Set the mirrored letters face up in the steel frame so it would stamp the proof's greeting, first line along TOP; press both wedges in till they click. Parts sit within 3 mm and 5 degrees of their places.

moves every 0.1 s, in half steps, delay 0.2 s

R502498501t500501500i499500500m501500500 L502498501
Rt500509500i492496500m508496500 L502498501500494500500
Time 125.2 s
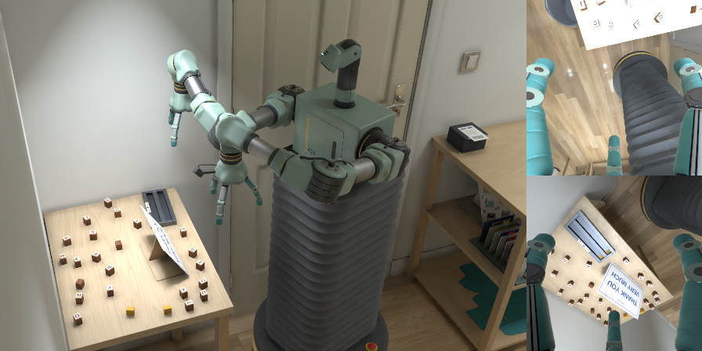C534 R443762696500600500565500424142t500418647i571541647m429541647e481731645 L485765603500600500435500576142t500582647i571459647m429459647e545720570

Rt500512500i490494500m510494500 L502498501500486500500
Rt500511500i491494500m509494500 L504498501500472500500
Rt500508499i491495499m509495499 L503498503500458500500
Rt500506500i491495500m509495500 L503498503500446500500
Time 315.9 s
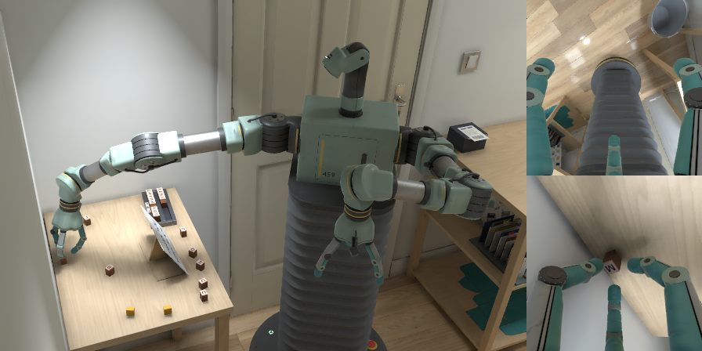C534 R354830622482597481582504443035t500475646i522514647m477513646e426738627 L559752529500600500407500462142t500582647i571459647m429459647e626709543

R504518501
hold
hold
hold
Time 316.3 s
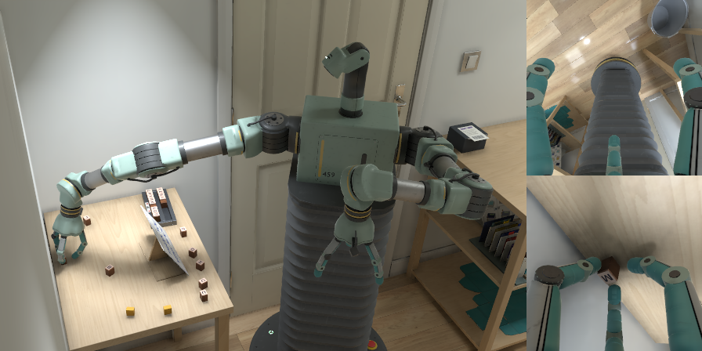C534 R354835621482597482581504442037t500473647i522514647m477513646e427744625 L559752528500600500407500462142t500582647i571459647m429459647e626709543

hold
Rt500508500m506496500
hold
hold
Rm503498500
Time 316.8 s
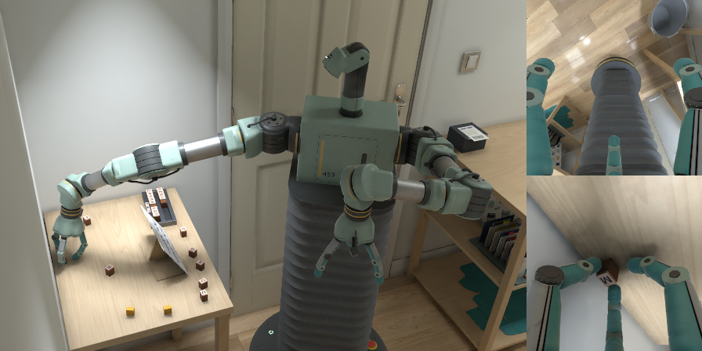C534 R354835621482597482581504442035t500475647i522514647m478513647e427745625 L559752529500600500407500462142t500582647i571459647m429459647e626709543

Rt500502499m504497500
Rt500503499m506496499
Rt500504498m507495498
Rm507495497
Rt500505497m506494496
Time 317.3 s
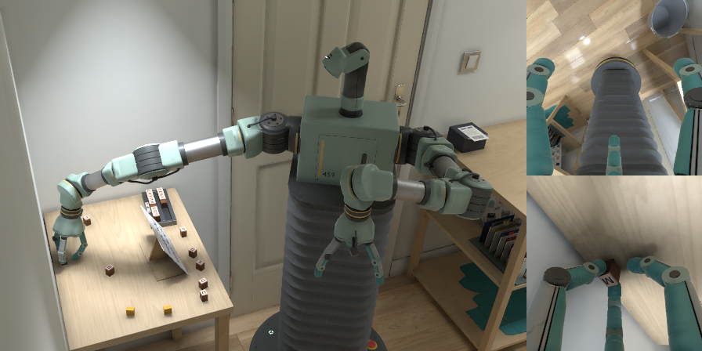C534 R354835621482597482581504442028t500480647i522514647m483510648e427745625 L559752528500600500407500462142t500582647i571459647m429459647e626709543

Rm505493495
hold
hold
hold
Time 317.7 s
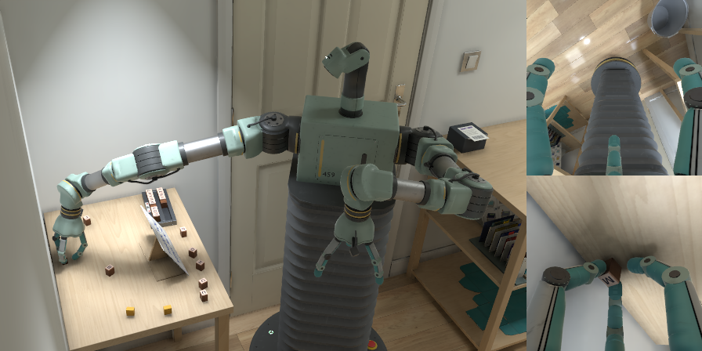C534 R354835621482597482581504442027t500480646i522514647m485510646e427745625 L559752528500600500407500462142t500582647i571459647m429459647e626709543

R506474501e502492484
R509452504e505470468
R525426516e505438450
R544410534498498500500e509406451
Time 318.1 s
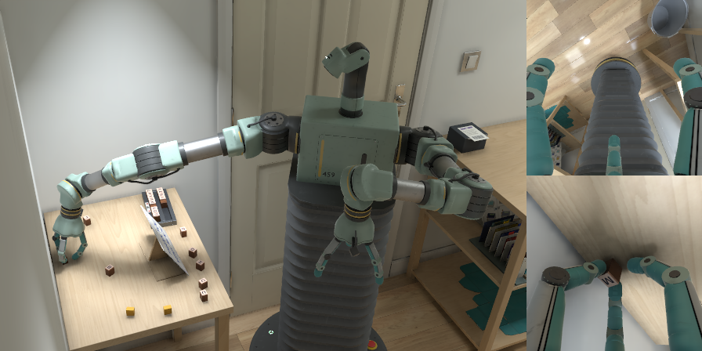C534 R354835621482597482581504442027t500480646i522514647m485510646e427745625 L559752529500600500407500462142t500582647i571459647m429459647e626709543

R568400560496498499500e513384460
R590400582e513378476
R605418597495508497500
R612446605495524497500
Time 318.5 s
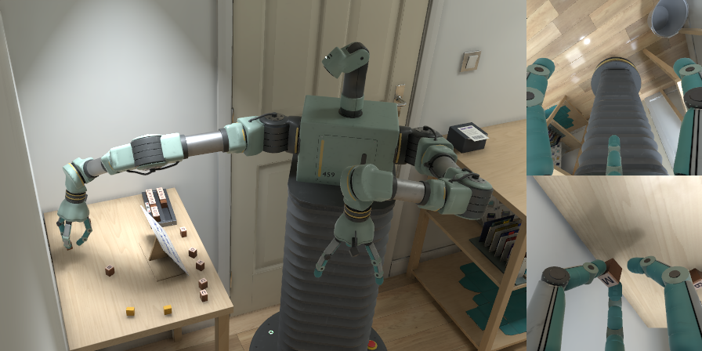C534 R360821626482597481582504443027t500480646i522514647m485510646e429729616 L559752528500600501407500462142t500582647i571459647m429459647e626709543

R615474610493552496500
R615490608493584496500
R617498608493608496500
R618498606494618499500
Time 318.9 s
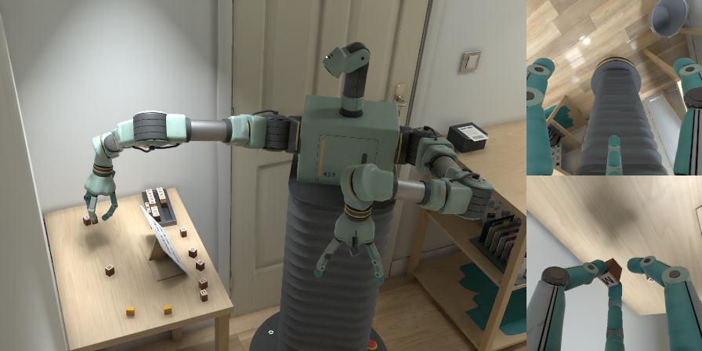C534 R379809643480596480573501432027t500480646i522514647m485510646e431712616 L559752529500600500407500462142t500582647i571459647m429459647e626709543

R618502606494620501500
R616510606494620501500
R613534607495620503500e483534529
R613566607495620503500
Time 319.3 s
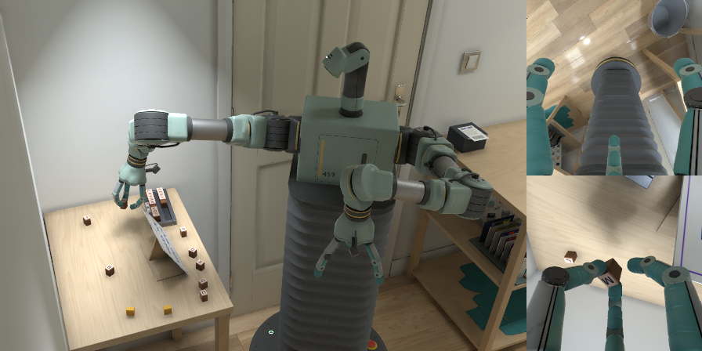C534 R399810662471595492514496401027t500480646i522514647m485510645e432711614 L559752528500600500407500462142t500582647i571459647m429459647e626709543

R601580596497608503500e471550567
R581570576497586503500e475540564
R553544547500554502500
R528522523500526500500
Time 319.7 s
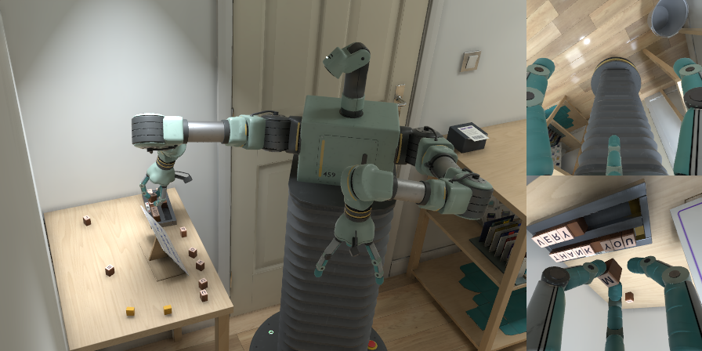C534 R418819682470595512444492418027t500480646i522514647m485510645e428719622 L559752529500600500407500462142t500582647i571459647m429459647e626709543

hold
hold
hold
R502496502500500500500
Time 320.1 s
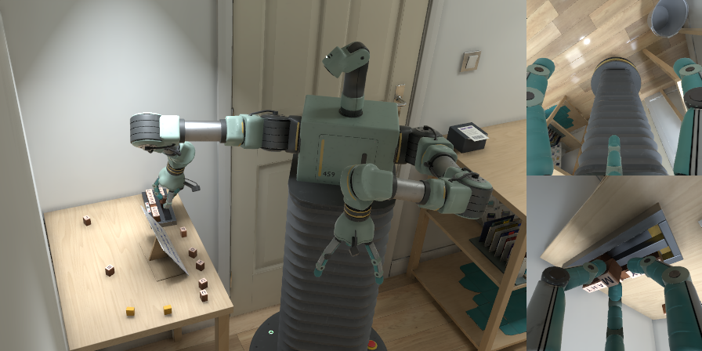C534 R425825688473594518426492434027t500480646i522514647m485510645e426722629 L559752529500600500407500462142t500582647i571459647m429459647e626709543

R501504504502502498500
R499518504503502497500
R497528503505502497500
R497526505502502498500
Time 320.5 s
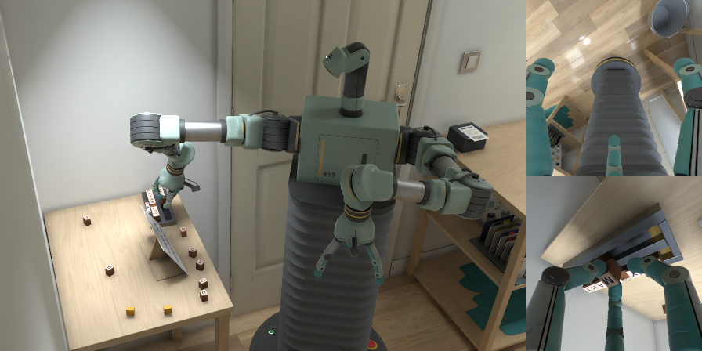C534 R425826688473595519426492434027t500480646i522514647m485510645e426722629 L559752528500600500407500462142t500582647i571459647m429459647e626709543

R499518504
R503508505
R503502503500500498500
R503500503501500494500
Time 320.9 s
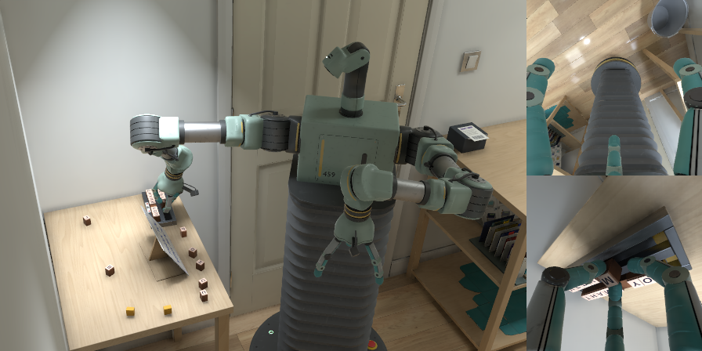C534 R424830688475595521425494434027t500480646i522514647m485510645e425724630 L559752528500600500407500462142t500582647i571459647m429459647e626709543

R500502500505500489500
R498504500506500483500
R496506501506500481500
R495506503506500483500
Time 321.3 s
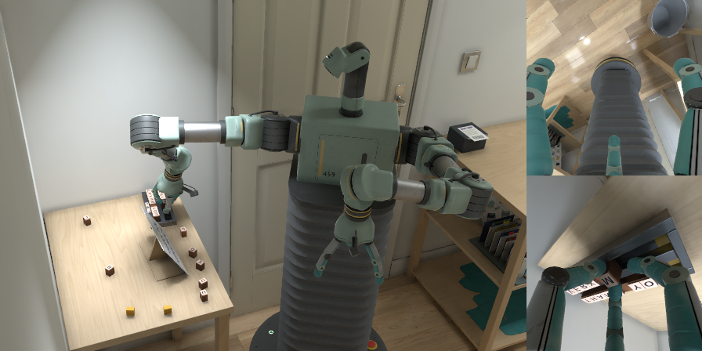C534 R424831689478595522425497434027t500480646i522514647m485510645e425724630 L559752529500600500407500462142t500582647i571459647m429459647e626709543

R495504505505500487500
hold
hold
hold
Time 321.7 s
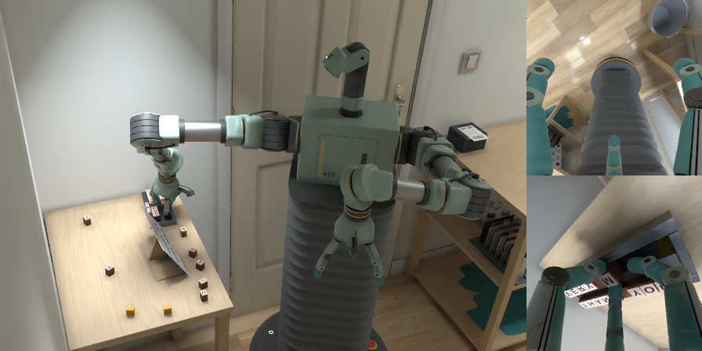C534 R424833689488596525425508434027t500480646i522514647m485510645e426723630 L559752528500600500407500462142t500582647i571459647m429459647e626709543

hold
R502498500
Rt500491500m494503500
Rt500486499m491505499
Rt500484499m490506500
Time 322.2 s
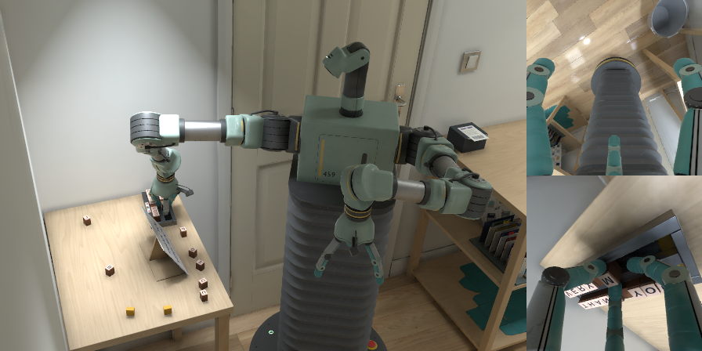C534 R423833689489596526425509435027t500480646i523513647m485510645e426722630 L559752528500600500407500462142t500582647i571459647m429459647e626709543

Rt500496500m497503500
Rt500505501m500501502
Rt500509501m503500503
Rm507498502
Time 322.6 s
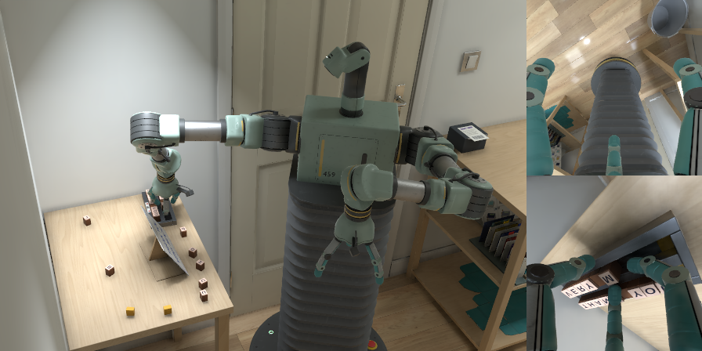C534 R423833689489596526425509435041t500465645i522513647m479513644e426723630 L559752528500600500407500462142t500582647i571459647m429459647e626709543

Rm508498502
Rm506498500
Rm499500499
Rm496501498
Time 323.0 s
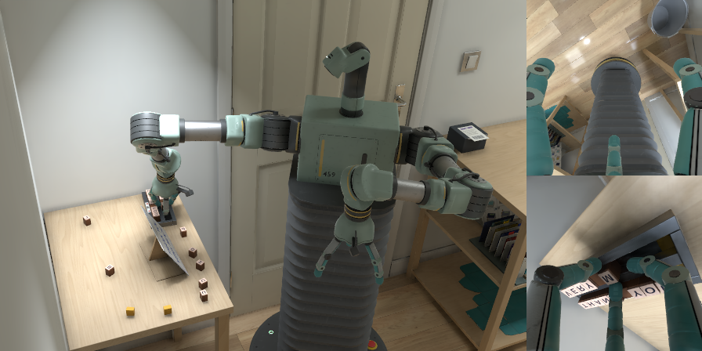C534 R423833689489596526425509434031t500474646i523513646m484512647e426723630 L559752529500600500407500462142t500582647i571459647m429459647e626709543

Rm491502498
Rm496501499
Rm499500500
Rm501500501
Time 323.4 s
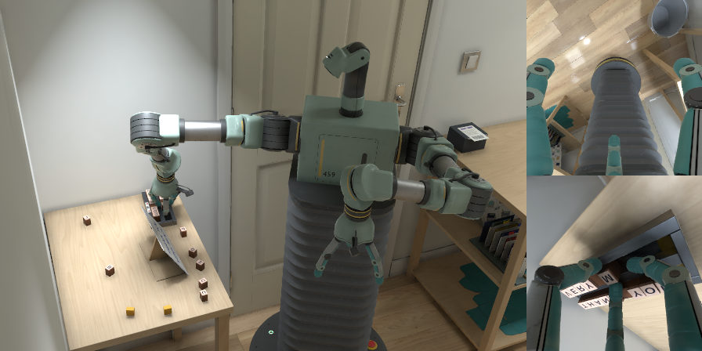C534 R423833689489596526425509434031t500474646i523513646m484512646e426723630 L559752529500600500407500462142t500582647i571459647m429459647e626709543

hold
R500498500
hold
R500500500
hold
Ri500501500
R502498502
R502494502m499501500
R502478502
R502462498500498500500m498502500
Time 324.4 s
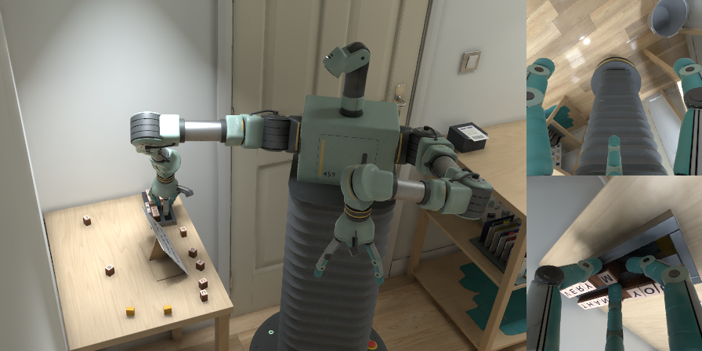C534 R423833689489596526425509434032t500474646i522512646m482512645e426723630 L559752528500600500407500462142t500582647i571459647m429459647e626709543

R509454486498482500500m499500500
R520460466496460499500
R532474441495432497500m500499501e514494446
R540486421495412497500t500499500m500499501e516504446
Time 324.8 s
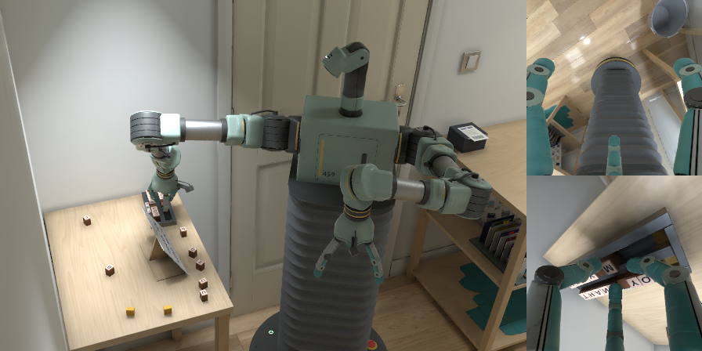C534 R424828687488596525429509430033t500474646i522513646m481513645e426720627 L559752529500600500407500462142t500582647i571459647m429459647e626709543

R548494406495394495500e518508438
R552498397495382493500e521512435
R553498391496374491500e525512434
R552498389498372491500e530508431
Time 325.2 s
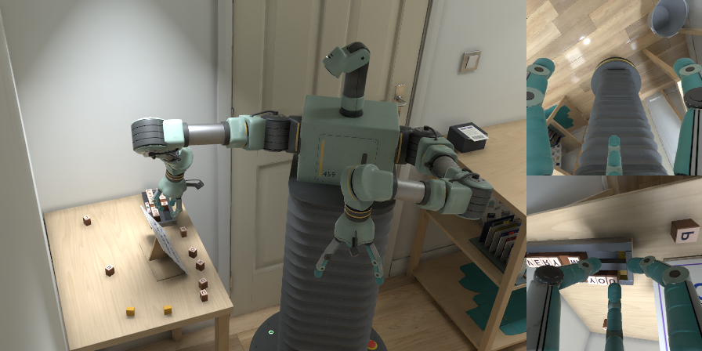C534 R430825672480597513476508403034t500474646i522513646m480512646e429720618 L559752528500600500407500462142t500582647i571459647m429459647e626709543

R552498387498370491500e536502422
R552496387500370492500e546498412
R554498385502370490500e561498401
R552498385504372493500e578498388
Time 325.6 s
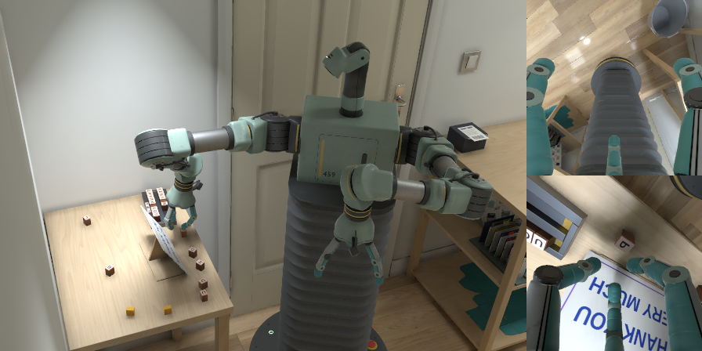C534 R439825652482598496552506415034t500473646i522513646m481512646e434722605 L559752529500600500407500462142t500582647i571459647m429459647e626709543

R552496385506372493500e596492382
R552496387507372495500e613490382
R552498385509372496500e630488386
R552498385509372498500e645486391
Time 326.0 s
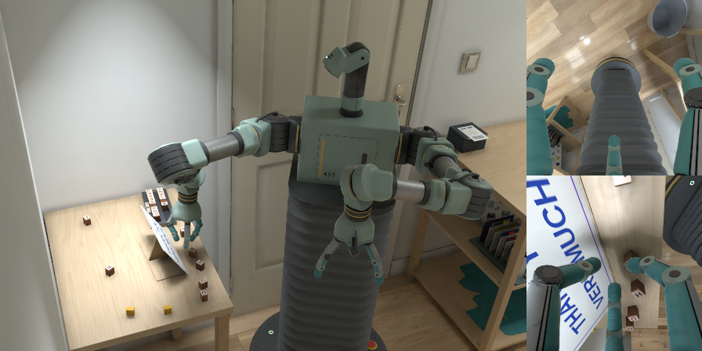C534 R448825631494599490597504477034t500473646i522513646m481512646e447721587 L559752528500600500407500462142t500582647i571459647m429459647e626709543

R552498385508372500500e657484402
R552496385508372502500
R550496384507372504500e702516420
R552496385507374506500e715534437
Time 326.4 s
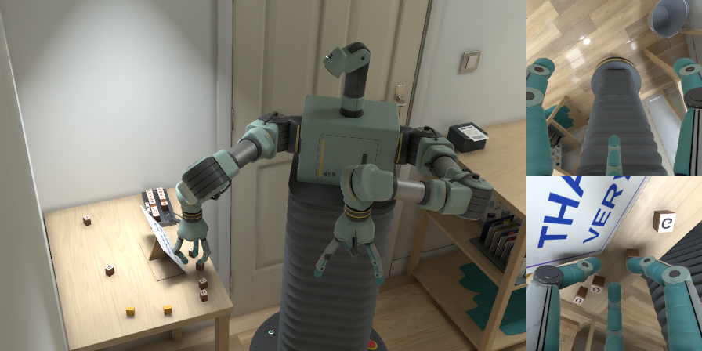C534 R458826610502600494584502554034t500473646i522513646m481512646e471719568 L559752528500600500407500462142t500582647i571459647m429459647e626709543

R549504398505390505500e681532461
R540512421503414505500
R525514452501446504500
R511510480500474502500
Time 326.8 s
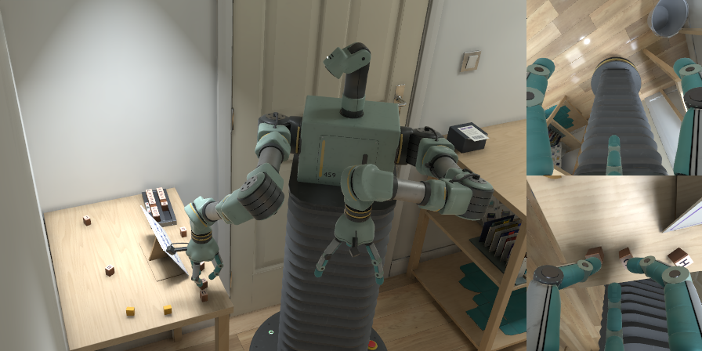C534 R466826590501600500526500597034t500473646i522513646m481512646e505723556 L559752528500600501407500462142t500582647i571459647m429459647e626709543

hold
hold
R500496502500500500500
hold
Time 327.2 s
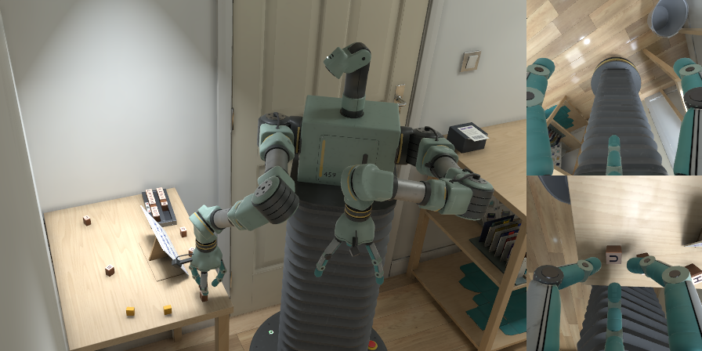C534 R468828586500600500509500600034t500473646i522513646m481512646e514725556 L559752529500600500407500462142t500582647i571459647m429459647e626709543

hold
R502498502i501500500m497501500
R502506502
R503514503498502500500
R503524503m498501500
